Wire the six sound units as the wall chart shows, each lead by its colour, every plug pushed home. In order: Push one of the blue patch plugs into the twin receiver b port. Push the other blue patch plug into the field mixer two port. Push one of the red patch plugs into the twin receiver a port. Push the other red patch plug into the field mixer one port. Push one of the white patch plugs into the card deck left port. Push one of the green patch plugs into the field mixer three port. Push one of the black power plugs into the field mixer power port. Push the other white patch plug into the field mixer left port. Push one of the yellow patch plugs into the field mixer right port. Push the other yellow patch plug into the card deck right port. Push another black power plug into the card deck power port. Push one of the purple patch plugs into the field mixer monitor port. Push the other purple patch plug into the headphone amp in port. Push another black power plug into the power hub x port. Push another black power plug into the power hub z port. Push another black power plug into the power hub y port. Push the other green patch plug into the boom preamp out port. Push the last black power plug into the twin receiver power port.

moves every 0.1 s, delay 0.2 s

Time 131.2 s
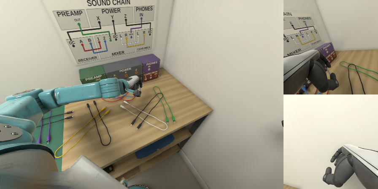C545 R615568294490558581589469533011t518529606i518565607m506544574e578610213 L501598356543588520485529405012t517472607i517434608m506456574e404571310 E528545

Le507520490
hold
L500500500
hold
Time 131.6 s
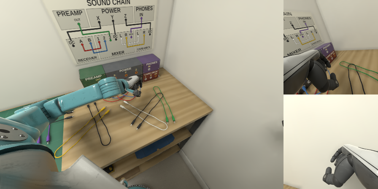C545 R615568294490558581589469533011t518529606i518565607m506544574e578610213 L501598356543588520485529405012t517472607i517434608m506456574e407582305 E528545

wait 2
B500500504
B500501513
B499502523
B499502532
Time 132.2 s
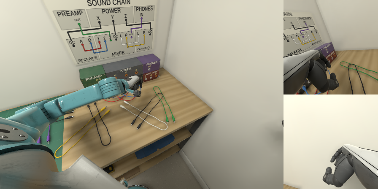C545 R615568294490558581589469533011t518529606i518565607m506544574e578610213 L501598356543588520485529405012t517472607i517434608m506456574e407582305 E528545

B499502541
B499503550
B499503557
B499503563
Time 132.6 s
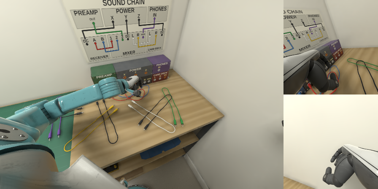C545 R615568294490558581589469533011t518529606i518565607m506544574e578610213 L501598356543588520485529406012t517472607i517434608m506456574e407582305 E528545

B498504569
B498505573
B498505576
B498504578
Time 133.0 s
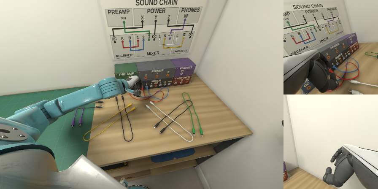C545 R615568294490558581589469533011t518529606i518565607m506544574e577610216 L501598356543588520485529406012t517472607i517434608m506456574e404582302 E528545

B498504578
B499504577
B499504576
B498504573
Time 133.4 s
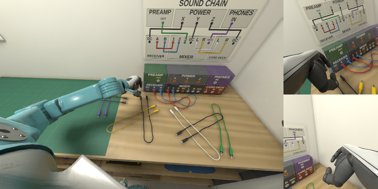C545 R615568294490558581589469533011t518529606i518565607m506544574e578610214 L501598356543588520485529406012t517472607i517434608m506456574e407582305 E528545

B498504568
B499504563
B499504556
B499503549
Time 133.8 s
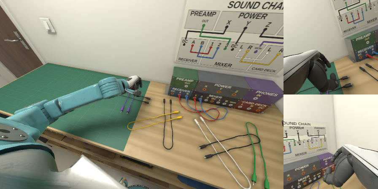C545 R615568294490558581589469533011t518529606i518565607m506544574e578610216 L501598356543588520485529405012t517472607i517434608m506456574e405582302 E528545

B499502541
B499502532
B499501522
B500501512
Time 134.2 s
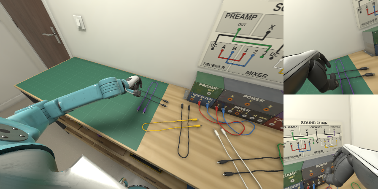C545 R615568294490558581589469533011t518529606i518565607m506544574e578610215 L501598356543588520485529406012t517472607i517434608m506456574e406582303 E528545

hold
hold
hold
hold
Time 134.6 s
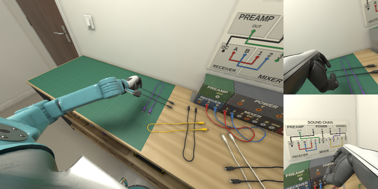C545 R615568294490558581589469533011t518529606i518565607m506544574e578610213 L501598356543588520485529406012t517472607i517434608m506456574e407582305 E528545

hold
E499500
E487500
E462500
E430500
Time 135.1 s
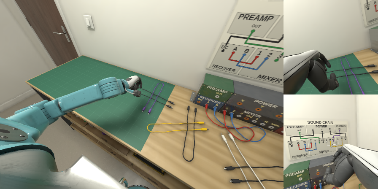C545 R615568294490558581589469533011t518529606i518565607m506544574e578610214 L501598356543588520485529405012t517472607i517434608m506456574e407582304 E528545

E398500
E375500
E364500
E367500
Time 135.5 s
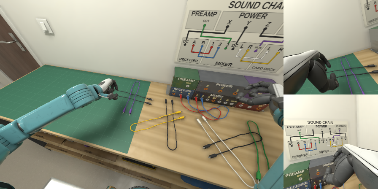C545 R588568327465558573574469560011t518529606i518565607m506544574e579610239 L461598349534588533516529406012t517472607i517434608m506456574e388582271 E509545

E382500
E409500
E444500
hold
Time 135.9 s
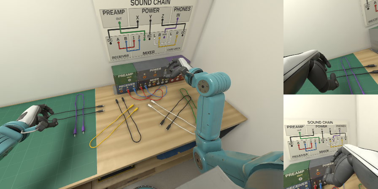C545 R522568358431558543530469590011t518529606i518565607m506544574e562610279 L403598308511588546564529429012t517472607i517434608m506456574e384582203 E477545

hold
hold
hold
hold
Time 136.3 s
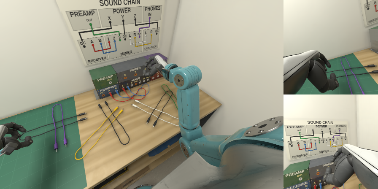C545 R504568360426558533518469593011t518529606i518565607m506544574e554610286 L393598294505588547573529438012t517472607i517434608m506456574e388582187 E469545

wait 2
Re514498504
Re529495509
Re535492511
Re535489511
Re535487511
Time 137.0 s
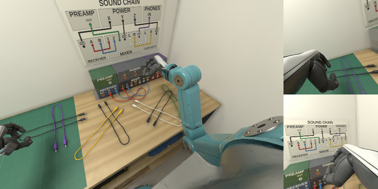C545 R504568360426558533518469593011t518529606i518565607m506544574e560609288 L393598294505588547573529439012t517472607i517434608m506456574e388582187 E469545

Re533485511
R500500500e522489507
hold
hold
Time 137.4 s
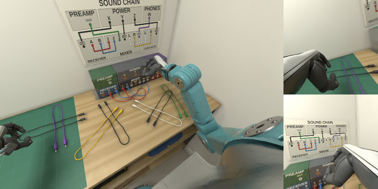C545 R504568360426558533518469593011t518529606i518565607m506544574e575604293 L393598294505588547573529439012t517472607i517434608m506456574e388582187 E469545

hold
hold
R499503500499502499500
R499508499497504498500
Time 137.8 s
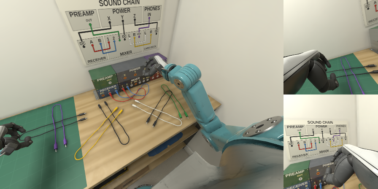C545 R504568360426558533518469594011t518529606i518565607m506544574e577603294 L393599294505588547573529439012t517472607i517434608m506456574e388582187 E469545

R498517498494506497500
R497525498492508497500
R497535499490511496500
R496543498489513496500
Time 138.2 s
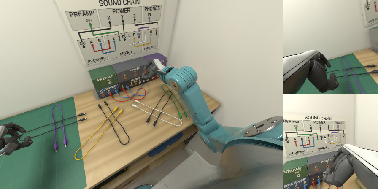C545 R504574359430562534523474594011t518529606i518565607m506544574e574604293 L393599294505588547573529439012t517472607i517434608m506456574e388582187 E469545

R496546497489513496500e485511484
R496548497488512496500e487509485
R496549498489512497500e487509484
R496549498490511498500
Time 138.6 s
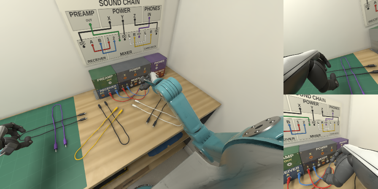C545 R502592358440572535539488591011t518529606i518565607m506544574e568609287 L393598294505588547573529439012t517472607i517434608m506456574e389582187 E469545

R497542498492508498500
R499534499494505499500
R499524500497503499500
R499515500
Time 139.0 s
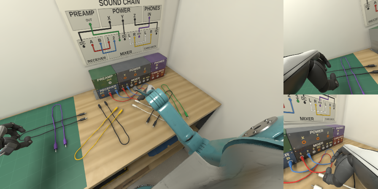C545 R501612357447578533552499586011t518529606i518565607m506544574e563612280 L393598294505588547573529439012t517472607i517434608m506456574e388582187 E469545

R500508499500500500500
R500504500
hold
hold
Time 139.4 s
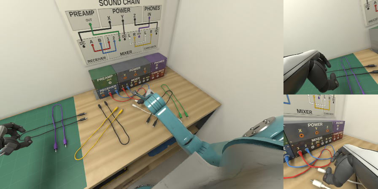C545 R501618357448579533553500585011t518529606i518565607m506544574e562613276 L393598294505588547573529439012t517472607i517434608m506456574e388582187 E469545

hold
R496500503
R492501507
R488505510500499500500
R487509511
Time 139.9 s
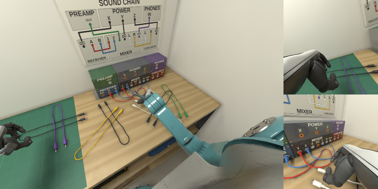C545 R501618357448579533553500585011t518529606i518565607m506544574e562613277 L393598294505588547573529439012t517472607i517434608m506456574e388582187 E469545

R491511507e497498504
R496511503
R500511500
R501512499500499500500
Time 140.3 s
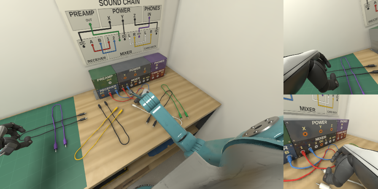C545 R496622362448579532552500585011t518529606i518565607m506544574e559613280 L393598294505588547573529439012t517472607i517434608m506456574e388582187 E469545

R501510499
R502507500
R501505500
R500504500
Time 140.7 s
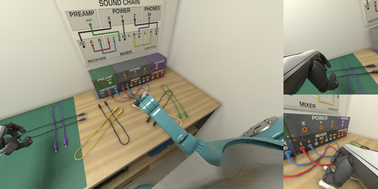C545 R496626362447579532551500586011t518529606i518565607m506544574e560613278 L393599294505588547573529439012t517472607i517434608m506456574e388582187 E469545

hold
hold
Rt499499501
Rt499502501i500498501
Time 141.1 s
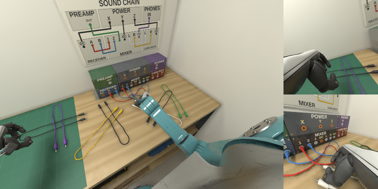C545 R496627362447579532551500586011t518529606i518565607m506544574e560613278 L393599294505588547573529439012t517472607i517434608m506456574e388582187 E469545

Rt499505500i500495500
hold
Rt499503500i501495500
Rt499497500i500495500
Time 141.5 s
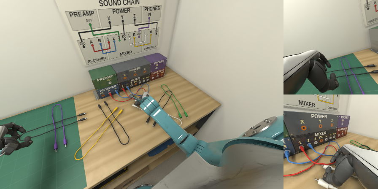C545 R496627362447579531551500586008t519531606i518564608m506544574e560613278 L393599294505588547573529439012t517472607i517434608m506456574e388582187 E469545

Rt499496500i500495500
R500501500i501495500
Ri501495500
Ri500495500
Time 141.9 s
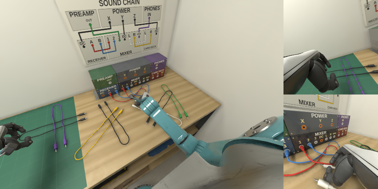C545 R496628362447579532551500586005t517531606i518558608m506543574e560613278 L393599294505588547573529439012t517472607i517434608m506456574e388582187 E469545

Ri500495500
Ri500495499
Rt501508497i502493496m500500499
Rt502519491i504485489m500500497
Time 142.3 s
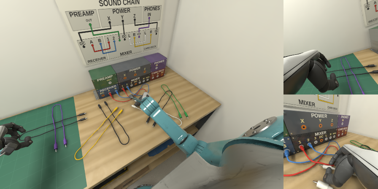C545 R496628362447579532551500586005t517529607i519553608m506543574e560613277 L393599294505588547573529439012t517472607i517434608m506456574e388582187 E469545

Rt503528482i505478480m500500497
R500500500t504531477i506475477m500500497
R500498500t504532475m500500497
R500494500i505477482m500500497
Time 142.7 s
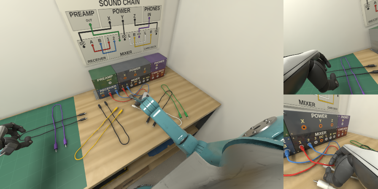C545 R496628362447579532551500586003t518530609i520552607m506544572e560613278 L393599294505588547573529439012t517472607i517434608m506456574e388582187 E469545

R500489501t502526481i504481487m500500497
R500485501t502523484i504483489m500500497
R500483500t502522485i503485490m500500497
R499484500t503524482i504484488m500500497
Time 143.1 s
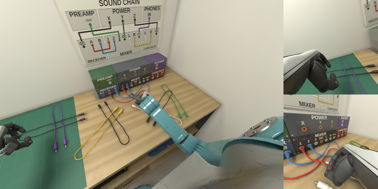C545 R496625362447579532551500586000t519537606i521545603m506544568e560613278 L393599294505588547573529439012t517472607i517434608m506456574e388582187 E469545

R499489500t503525482m500500497
R500496500t503525481i504483487m500501498
Rt503526480i504483486
Rm500501499
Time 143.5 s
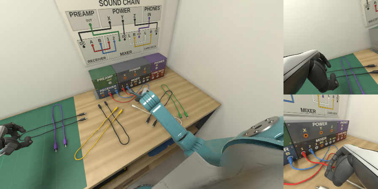C545 R496619362447579532551500586000t519536608i520545604m507544564e558612280 L393599294505588547573529439012t517472607i517434608m506456574e388582187 E469545

hold
R502498498t502520486i502490492m500500502
R504496497500501500500t500505495i499507501m500500505
R507495494t499494499i497519503m500499509e507501498
R510496491500501500500t499490499i497520504m500499505e510501495
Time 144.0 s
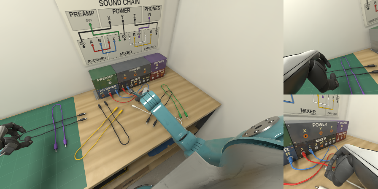C545 R496619361447579532551500586000t518536608i520546604m507545563e558612280 L393599294505588547573529439012t517472607i517434608m506456574e388582187 E469545

R510498491500501500500t499489501i498516503m500500503e510501493
R508502493500501500500t499495500i499505501m500500502e507501493
R505503496t500499500m500500504
R502503498t500501500i500498500
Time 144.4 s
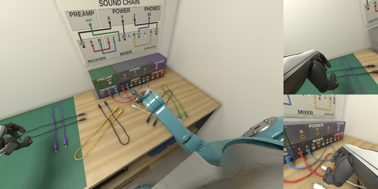C545 R500617358448579533553500585013t517528606i517567608m507544571e561613278 L393598294505588547573529439012t517472607i517434608m506456574e388582187 E469545

hold
R500501500
hold
hold
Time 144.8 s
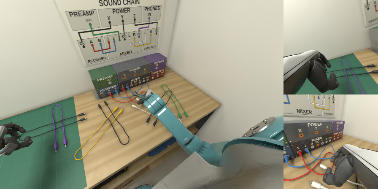C545 R501618357448579533553500585012t517528606i517566608m507544574e563613277 L393598294505588547573529439012t517472607i517434608m506456574e388582187 E469545

hold
R497500504500502500500
R493501508500504500500
R490503510500506500500e489498511
R490505511500507500500e491496515
R491508510500509500500e488498511
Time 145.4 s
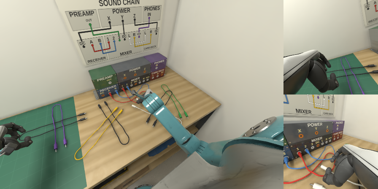C545 R500618359449579534556500583012t517528606i517566608m507544574e560613278 L393598294505588547573529439012t517472607i517434608m506456574e388582187 E469545

R492511507500509500500e489498508
R495512504500507500500e495498506
R499511502500504500500e501499504
R501511500500502500500e503500500
